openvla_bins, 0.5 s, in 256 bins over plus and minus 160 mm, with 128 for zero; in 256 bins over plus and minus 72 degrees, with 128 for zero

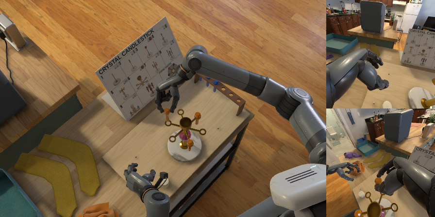R 14 0 1243, 1 94 34, -97 -8 25, 8, tips 17 29 123, 25 64 125, 6 44 67, -13 41 60. L -74 230 1261, 21 -20 96, 97 20 -16, 50, tips 17 -13 124, 27 -79 125, 6 -80 125, -13 -40 67. Camera 2229, -4 -47 -88

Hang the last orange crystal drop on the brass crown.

129 136 144 128 128 128 0 128 128 128 128 128 128 128 128 128 128 128 128 128 128 128 128 128 128 133 128 128 128 128 128 128 128 128 128 128 128 128
